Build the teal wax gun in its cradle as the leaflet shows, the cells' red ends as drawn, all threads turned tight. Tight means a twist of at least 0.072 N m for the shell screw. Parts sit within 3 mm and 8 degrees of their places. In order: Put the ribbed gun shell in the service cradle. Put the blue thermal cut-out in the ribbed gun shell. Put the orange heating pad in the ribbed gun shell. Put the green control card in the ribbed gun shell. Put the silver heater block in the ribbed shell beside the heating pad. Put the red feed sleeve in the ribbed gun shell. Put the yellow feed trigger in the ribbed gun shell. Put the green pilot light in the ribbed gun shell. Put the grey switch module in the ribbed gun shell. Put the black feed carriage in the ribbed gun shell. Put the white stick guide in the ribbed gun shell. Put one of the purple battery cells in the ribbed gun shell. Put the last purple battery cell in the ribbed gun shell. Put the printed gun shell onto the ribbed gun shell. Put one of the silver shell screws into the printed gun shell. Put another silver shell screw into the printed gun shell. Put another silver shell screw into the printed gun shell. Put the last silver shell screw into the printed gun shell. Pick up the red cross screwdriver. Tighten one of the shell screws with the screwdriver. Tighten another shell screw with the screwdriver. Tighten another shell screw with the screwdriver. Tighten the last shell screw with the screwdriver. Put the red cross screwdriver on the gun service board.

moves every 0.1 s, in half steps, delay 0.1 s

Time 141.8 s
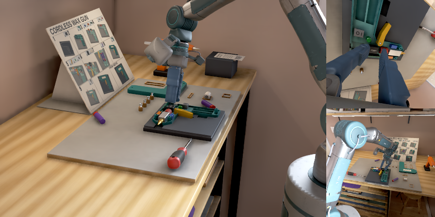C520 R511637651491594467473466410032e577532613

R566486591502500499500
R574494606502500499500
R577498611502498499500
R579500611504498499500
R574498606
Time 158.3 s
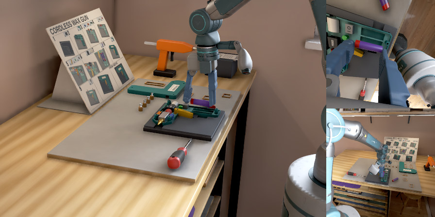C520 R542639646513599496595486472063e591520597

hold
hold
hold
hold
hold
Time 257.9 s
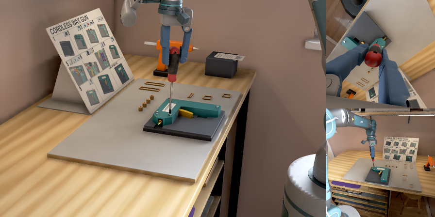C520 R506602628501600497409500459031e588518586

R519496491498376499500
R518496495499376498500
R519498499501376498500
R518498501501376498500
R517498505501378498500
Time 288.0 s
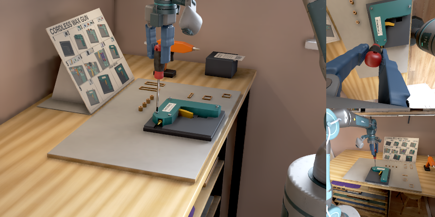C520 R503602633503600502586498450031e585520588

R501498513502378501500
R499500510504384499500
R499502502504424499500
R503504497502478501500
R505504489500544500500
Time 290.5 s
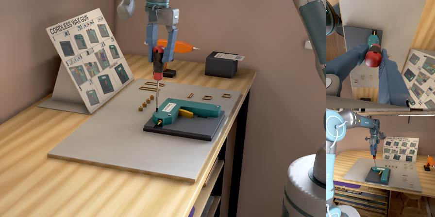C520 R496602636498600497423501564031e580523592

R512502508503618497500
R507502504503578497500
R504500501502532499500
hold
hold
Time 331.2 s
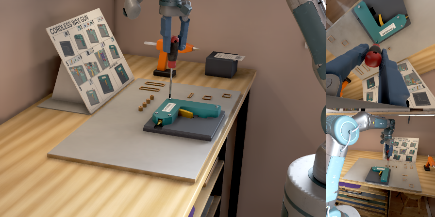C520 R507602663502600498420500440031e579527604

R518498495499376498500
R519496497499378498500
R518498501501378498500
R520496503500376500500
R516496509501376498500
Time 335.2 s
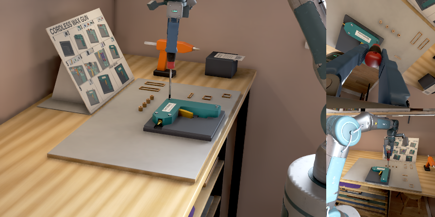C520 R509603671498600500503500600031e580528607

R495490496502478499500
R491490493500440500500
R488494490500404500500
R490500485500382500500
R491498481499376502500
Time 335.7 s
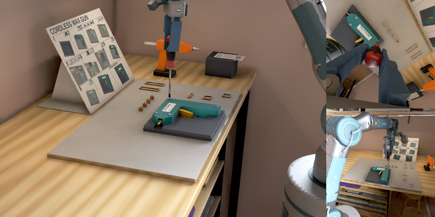C520 R506602670499600499455501589031e578529607

R497496481498376501500
R499496481498378501500
R503496482498378501500
R505496481498376501500
R509496482498376499500
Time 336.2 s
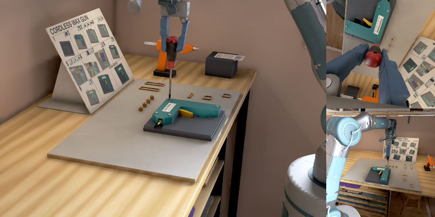C520 R505602666501600497400501502031e578528606

R513498483500376500500
R516498486500376500500
R520496489500376500500
R518496495499378498500
R518498497499378498500
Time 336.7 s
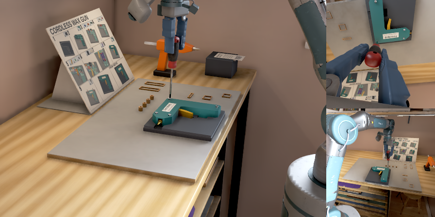C520 R509602663503600498453500412031e580526603

R516498500498376499500
R520498503500376500500
R516496509500376500500
R514496510501376498500
R509496513501376498500
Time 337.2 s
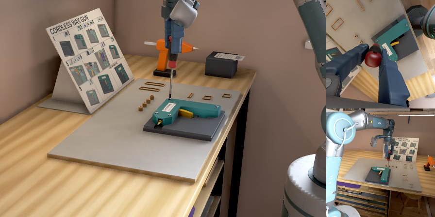C520 R513602664503600501556499417031e583525602

R506498514502378501500
R503498513502378501500
R502500509502384501500
R500502500502424499500
R502504494502476501500
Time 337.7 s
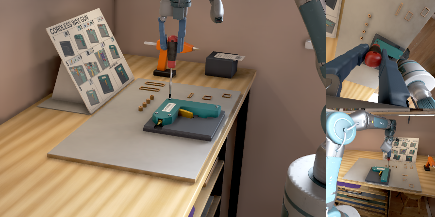C520 R513603668501600502600499507031e584525603

R502502486500542500500
R501502482498592499500
R497502481498618499500
R495502480498624501500
R492502483498624501500
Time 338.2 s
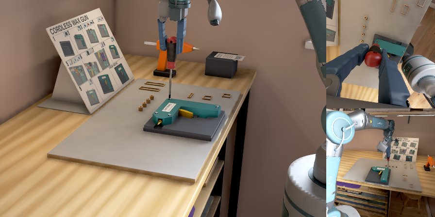C520 R513603665503600504588499452031e583524602

R487502486499624502500
R484502489499624502500
R485502494499624504500
R484502498501624504500
R485502500501624504500
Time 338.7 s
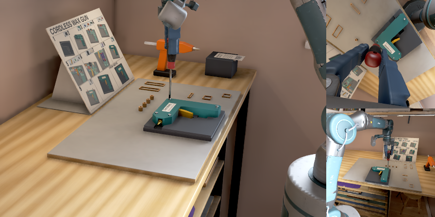C520 R509603663505600500499500400031e579527603

R484502504501624502500
R487502509503624503500
R489502511503624503500
R492500512503624503500
R496500515504624501500
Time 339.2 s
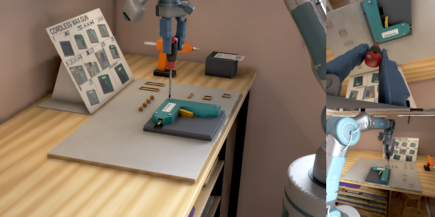C520 R506603665503600496412501453031e577529606

R500500516504624501500
R504500516504624501500
R508500515504624499500
R509502513504624499500
R510500509502618499500
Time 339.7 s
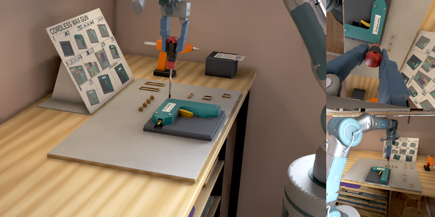C520 R506603669499600496416501554031e578529608

R507500504502580499500
hold
R501500498502510499500
hold
hold
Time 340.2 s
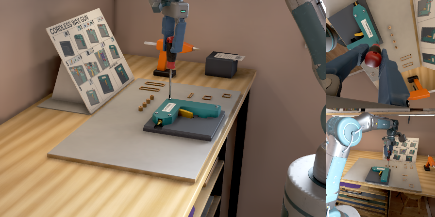C520 R507603670498600498446501584031e579529608

R501500496502496501500
R501500496502486501500
R501496496
R501492496500494500500
R501486496
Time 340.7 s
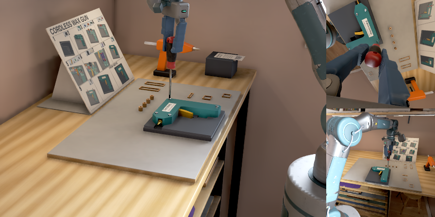C520 R506603670498600498441501581031e579529607

R504480495502492501500
R513476485502454501500
R524480473500410500500
R532486467500386500500
R535490464498382499500
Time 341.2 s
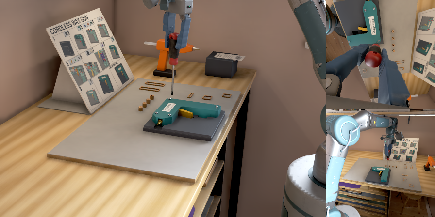C520 R509599666499600498413500550031e582526604

R539492463498380499500
R543494464500380500500
R546496467500380500500
R550496468500378500500
R552498471499378498500
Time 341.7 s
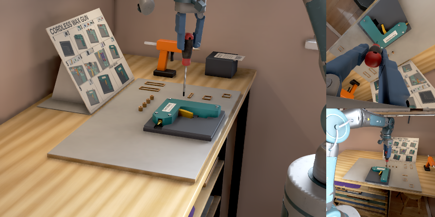C520 R519598658502600498414500449031e591520596

R554496471501380498500
R554496476501380498500
R556496478500380500500
R554498484499378498500
R554496486501378498500
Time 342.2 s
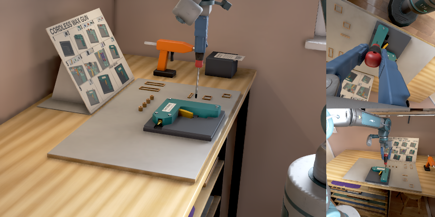C520 R533598652503600500503500400031e601515588

R553496490501380498500
R552496492501382498500
R545498496501388498500
R538498498500398500500
R530498496500412500500
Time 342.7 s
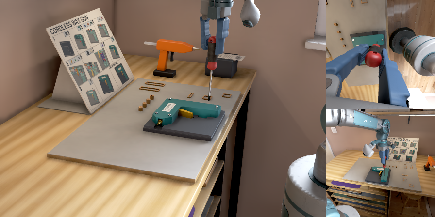C520 R545598651502600502587499451031e609513582

R526498497501426498500
R519498497502442499500
R513500497502458501500
R509498498500478500500
R504498499500492500500
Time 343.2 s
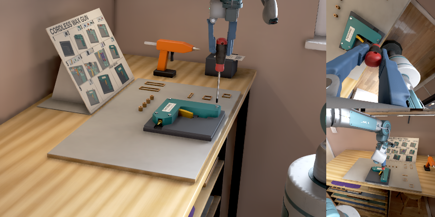C520 R550599651500600503600500503031e612512580

hold
hold
hold
R501496496
hold
R502496494
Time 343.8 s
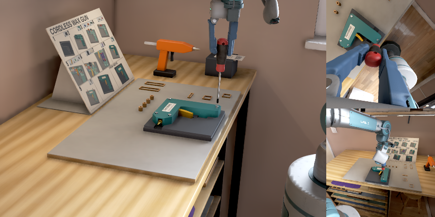C520 R550599651501600503600499504031e612512580

R502496494
R502496494
hold
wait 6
R501504502500504500500
R502512507500508500500
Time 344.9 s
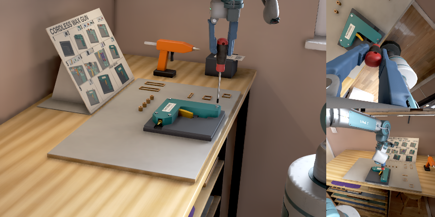C520 R550599650501600503600499504031e612512580

R502514507500510500500
R502510501500510500500
R501506496502510501500
R502504494502510501500
hold
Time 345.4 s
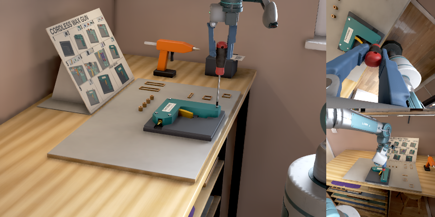C520 R550602651501600503600499495031e611512581

R501502498
R501502498
hold
hold
R499502487499548502500
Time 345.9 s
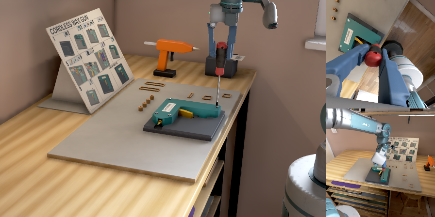C520 R550602651501600503600499493031e611512581

R498504479498598501500
R494504478498622501500
R489504480498622501500
R487502486497624503500
R485502487497624503500
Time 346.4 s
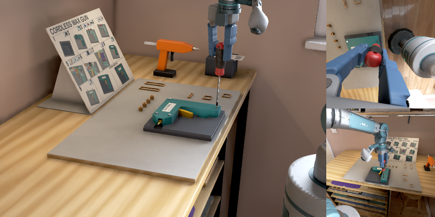C520 R548602648504600503560500420031e610512581

R485502494497624503500
R483502495499624504500
R484502500499624504500
R484502504501624504500
R488502507501624504500
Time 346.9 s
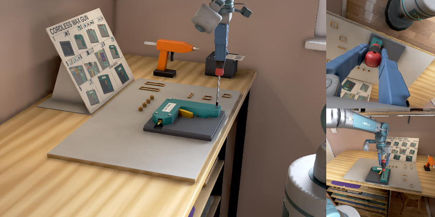C520 R544602647505600498457501409031e606513584

R489502511501624504500
R492502512501622502500
R496502515501622502500
R500502515501624502500
R504502516502624501500
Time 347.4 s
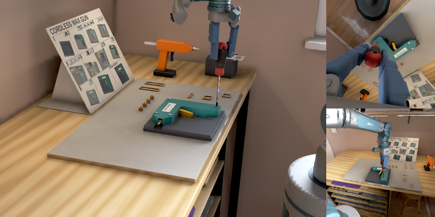C520 R542602651501600496400501495031e605514587

R506502514502624501500
R509502513502624499500
R514502510502624499500
R517502507501624498500
R515502504501624498500
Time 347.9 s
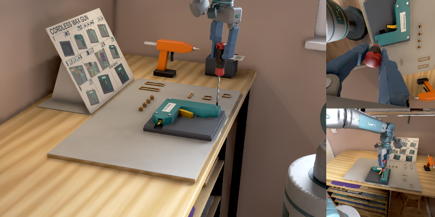C520 R544602655497600498459501591031e607514586

R515502500501616498500
R509502498501576498500
hold
hold
R501502496500500500500
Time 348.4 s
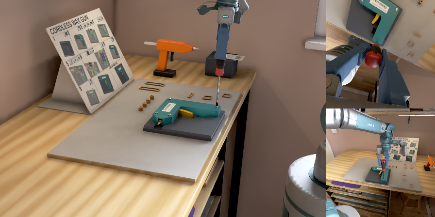C520 R546602655498600500513500599031e608513585

hold
hold
R497496497500492500500
R493490496500478500500
R490490493500438500500
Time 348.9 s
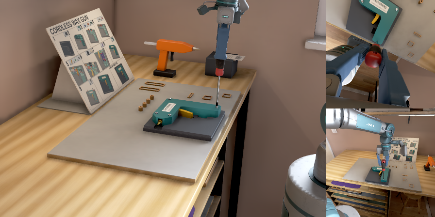C520 R545602655498600500509500600031e607513585

R488496490499402502500
R489500487499382502500
R490498485499378502500
R493498481499376502500
R497498481500376500500
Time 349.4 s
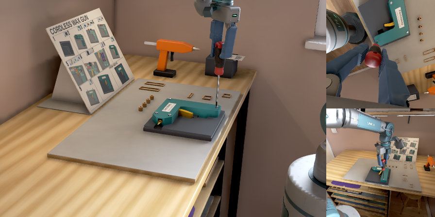C520 R542601653498600498428500570031e606514586

R501498480500376500500
R505498481500376500500
R509498482500378500500
R511498484500378500500
R514498485500376500500
